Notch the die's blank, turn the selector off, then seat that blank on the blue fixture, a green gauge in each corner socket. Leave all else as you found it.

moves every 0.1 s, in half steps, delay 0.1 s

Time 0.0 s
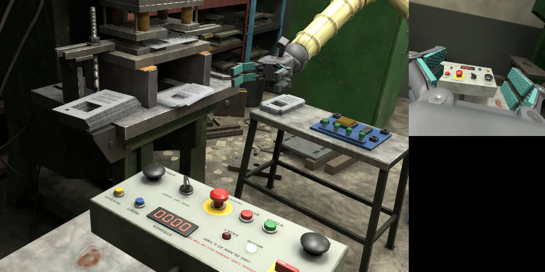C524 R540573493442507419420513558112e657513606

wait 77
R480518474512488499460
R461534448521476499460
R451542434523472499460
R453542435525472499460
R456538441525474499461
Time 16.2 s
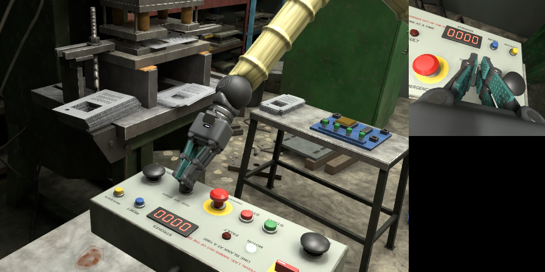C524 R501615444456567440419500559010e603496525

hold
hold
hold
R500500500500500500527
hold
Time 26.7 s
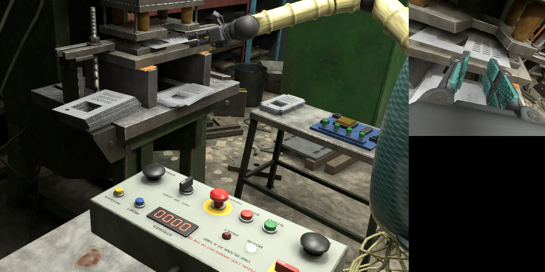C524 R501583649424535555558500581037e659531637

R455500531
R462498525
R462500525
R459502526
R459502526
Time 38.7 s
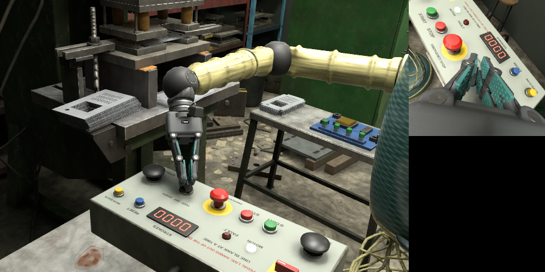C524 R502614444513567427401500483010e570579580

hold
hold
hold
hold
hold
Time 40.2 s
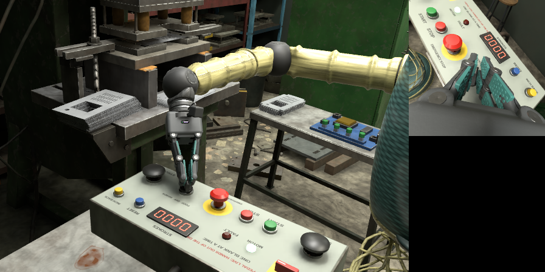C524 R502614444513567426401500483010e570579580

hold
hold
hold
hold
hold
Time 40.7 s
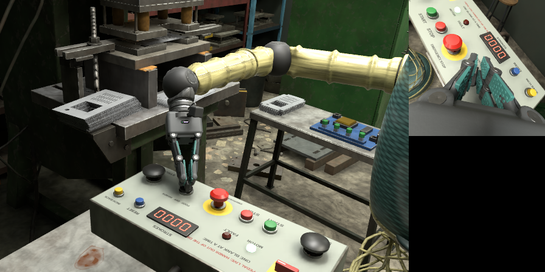C524 R502614444513567426401500483010e570579580

hold
hold
hold
hold
hold
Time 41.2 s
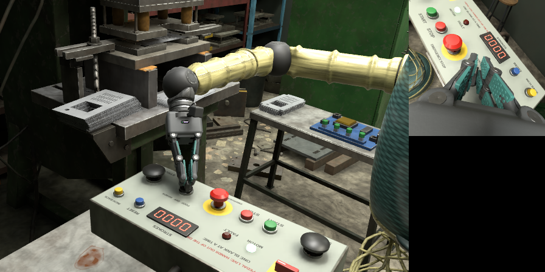C524 R502614444513567426401500483010e570579580

hold
hold
hold
R498502499500498500527
hold
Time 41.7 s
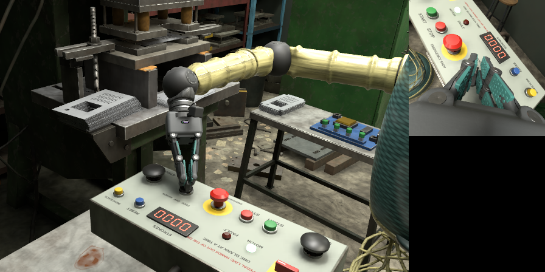C524 R502614444513567426401500483010e569580580

hold
hold
R502498501
R498474512
R494444529500502500500
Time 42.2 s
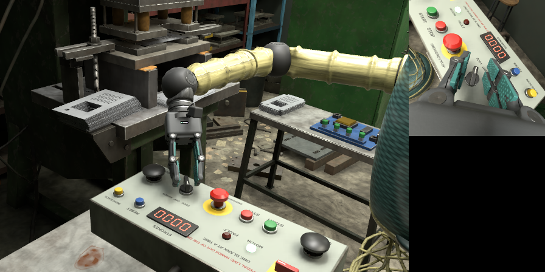C524 R502614444513567427402500482037e569580580

R498434542500506500500
R504450549502508501500
R510474559504516500500
R515496571507526499500
R520512578507532499500e559456578
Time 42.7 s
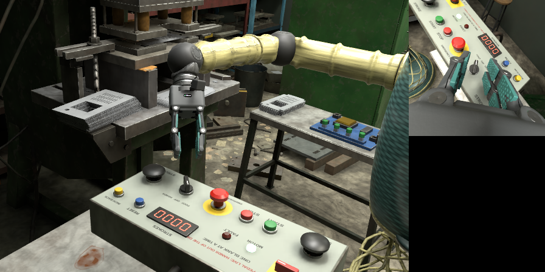C524 R502602455507568427400500490037e575571590

R525522583507534499500e567450580
R526524584509534500500e565452570
R525522583509534500500e566452564
R525524583510534498500e567448557
R525524583508534497500e566446550
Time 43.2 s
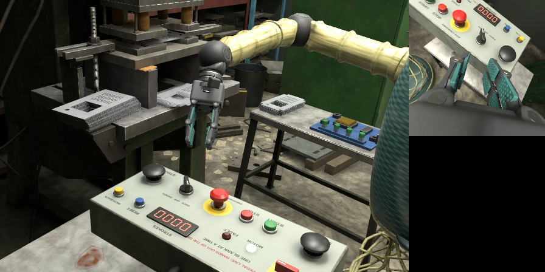C524 R510608480483573434403500525037e597556613

R525522583509534500500
R524522584509534500500
R525524583510534498500
R526524585510536498500
R525522583510534498500
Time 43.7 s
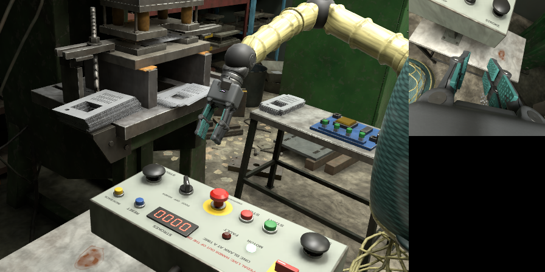C524 R517615503464578449417497555037e615540622

R526524584510534498500
R525526587510536498500
R525524590510538498500e553482523
R528524589509538500500e553498528
R529526592509536500500e553506528
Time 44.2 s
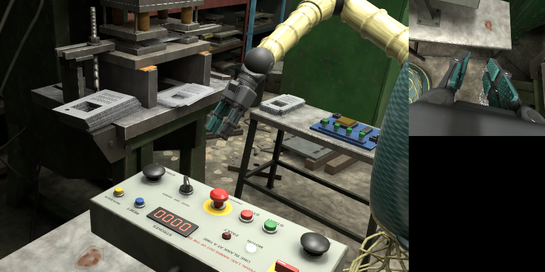C524 R523621524452582468437494578037e627534627

R528526593507536499500e553510528
R527528591506536501500e552520529
R527528591506536501500e552526529
R529528592504534500500
R527526591504534502500
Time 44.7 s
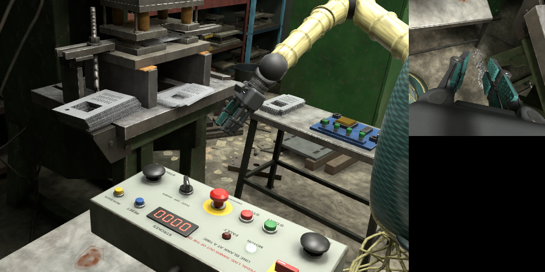C524 R532629552444582492470488595037e646539637

R527526591504534502500
R527526591501532503500
R527526591501532503500
R531526593501532503500e562542523
R529526592500532504500e563544522
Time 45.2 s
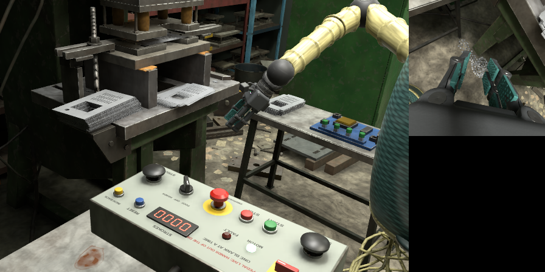C524 R540635574442581508497488599037e659546642

R530528594499532506500
R529528596499532506500
R532528600499532506500
R532528600499532506500
R532528600499532506500
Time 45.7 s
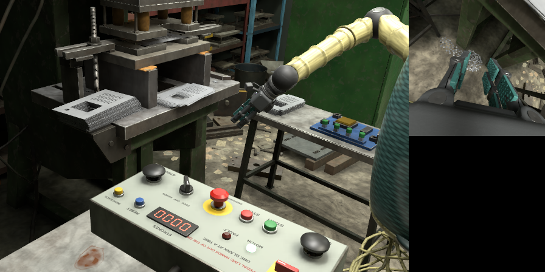C524 R548643601443578524527490596037e677556646

R532528600498534508500
R532528598498534508500
R532526598499532506500e546530502
R532526600499532506500
R532528598499534506500
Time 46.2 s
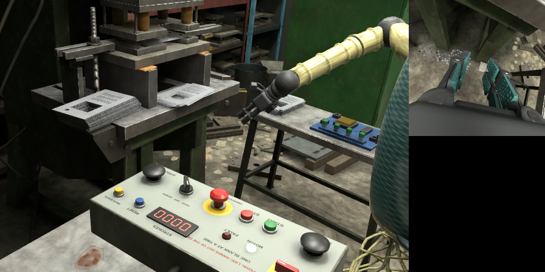C524 R557650628447575540555495583037e692564647

R532526598499534506500
R532526595496532507500
R521518563497520505500
R508506524501508503500
hold
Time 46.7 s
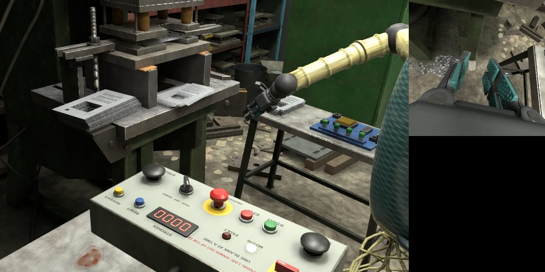C524 R565658653456574551576501565037e700569647

hold
hold
hold
hold
hold
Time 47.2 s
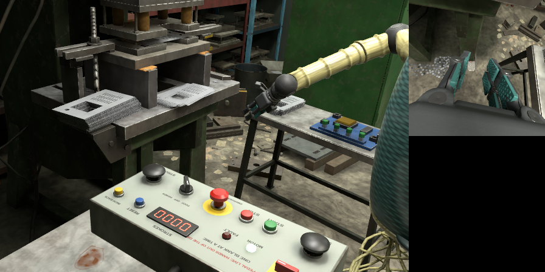C524 R565657653456573552576501564037e699569647

hold
hold
hold
hold
hold
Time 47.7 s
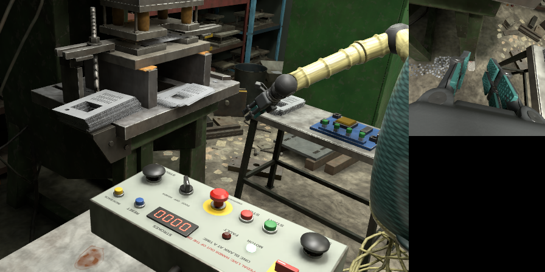C524 R565657653456573552576501564037e699569647

R498504499
R498512499e500518500
R499524497e500530500
R501534498e500534500
R500542500e496536500
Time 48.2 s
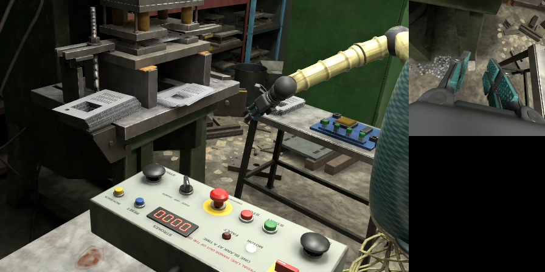C524 R565661652456573552576500564037e699572647

R500546500e496540498
R500544500e498544499
R500542500e498546499
R500544500e500548500
R499538497e500540500
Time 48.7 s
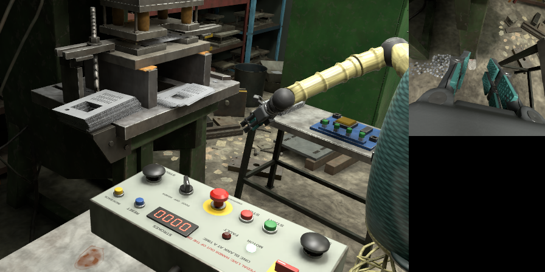C524 R565673653456573552576500564037e699583647

R501532498e498536499
R500534500e498538499
R500540500e498542499
R498542499e498544499
R498544499e498546499
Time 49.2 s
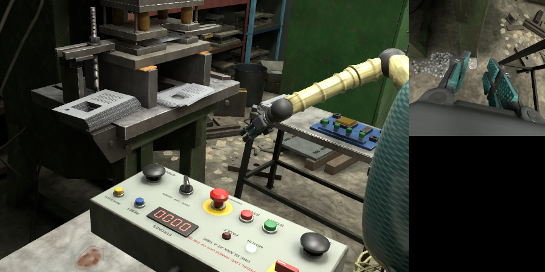C524 R565684653456573552576500564037e699594647

R501546498e500546500
R501542498e500544500
R500534500e500536500
R500528500e498530499
R500536500e498538499
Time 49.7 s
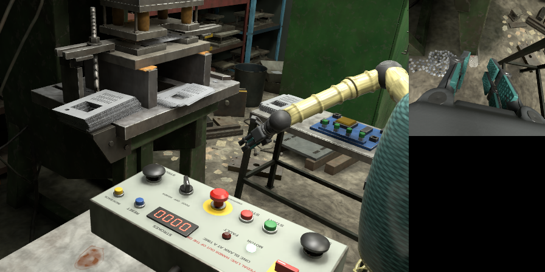C524 R565695653456573552576500564037e699606647

R500542500e498544499
R500538500e501544498
R499528497e503540499
R501518498e503528499
hold
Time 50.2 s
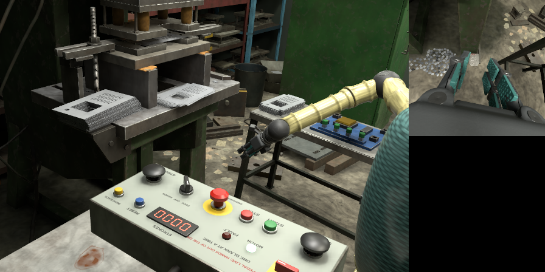C524 R565705653456573552576500565037e699617647

hold
hold
hold
hold
hold
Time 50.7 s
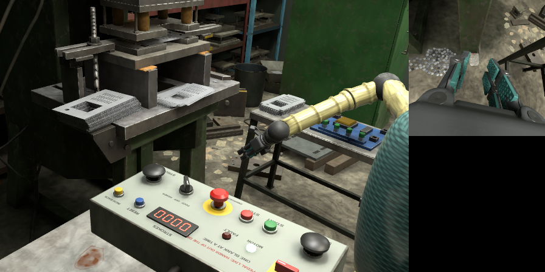C524 R565706653456573552576500564037e699618647

hold
hold
hold
hold
hold
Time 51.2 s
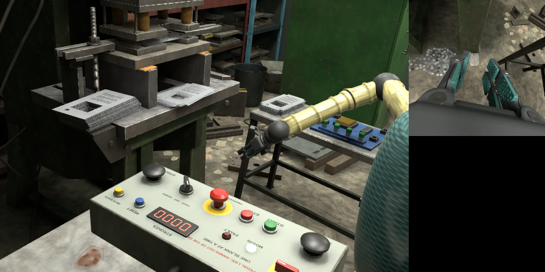C524 R565706653456573552576500564037e699618647

hold
hold
hold
hold
hold
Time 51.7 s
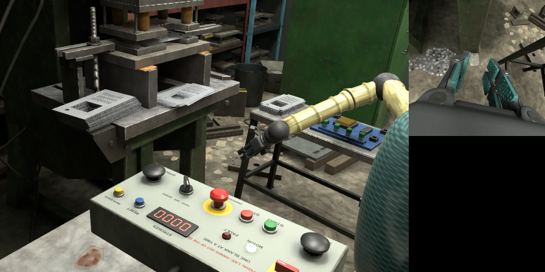C524 R565706653456573552576500564037e699618647

hold
hold
hold
hold
hold
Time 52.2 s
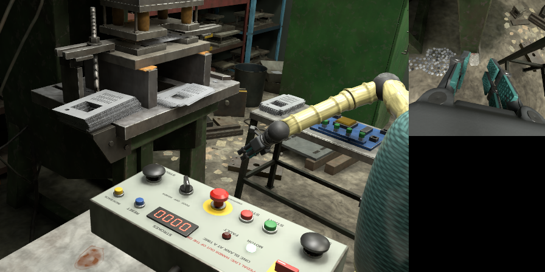C524 R565706653456573552576500564037e699618647

hold
hold
hold
hold
hold
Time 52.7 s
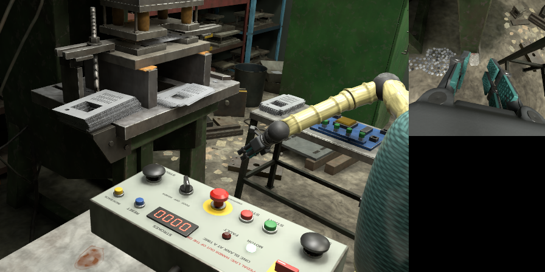C524 R565706653456573552576500564037e699618647

hold
hold
hold
hold
hold
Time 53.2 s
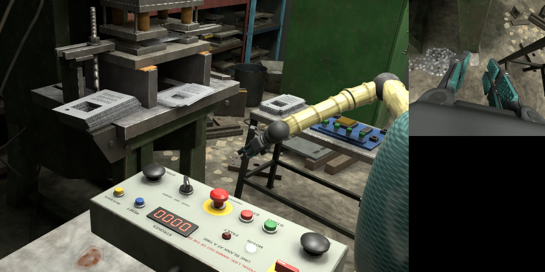C524 R565706653456573552576500564037e699618647

hold
R486540518500500500463
R474580536
R470600545
R471594543
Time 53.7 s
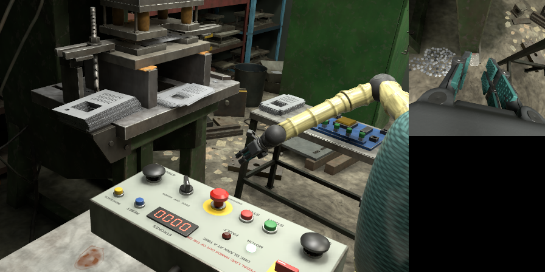C524 R562715657456574552577500564023e694620647

R471594543
R470596545
R472596546e445550496
R472594544
R471596543
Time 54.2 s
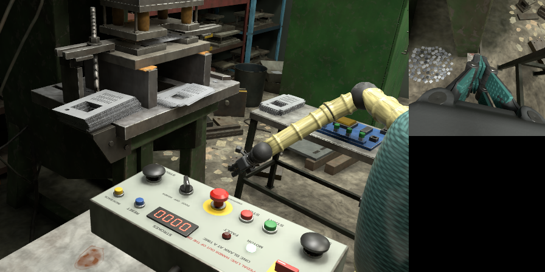C524 R554741669456574552577500564000e679630648

R470594545
R472594544
R472594544
R471594543
R470594545
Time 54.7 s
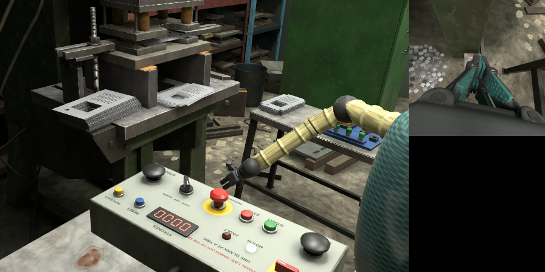C524 R547768681456574551577501564000e662645644

R470594545
R472592542
R478586534
R484580526
R492572516
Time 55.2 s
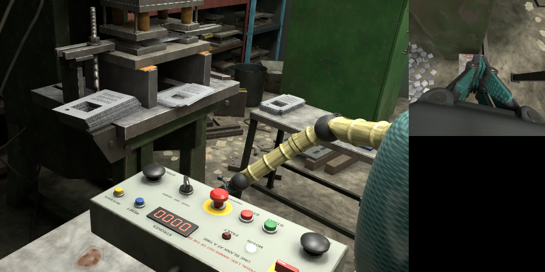C524 R539793692456574551576501564000e644665635

R495564504
R500552500
R500540500
R500536500501500498500
R500552500
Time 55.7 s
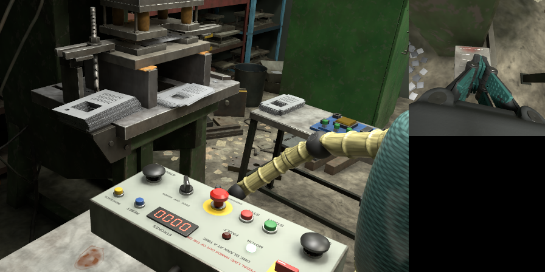C524 R538808694456573552577501564000e637678626

R502562501
R502558501
R502548501
R502532501
R502490501
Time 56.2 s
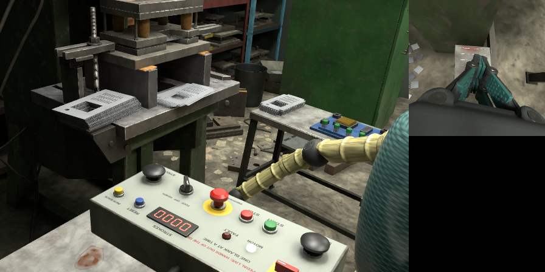C524 R538815694456574551577501564000e632685620

R503448499
R502426496
R504422493
R508396484
R518396469
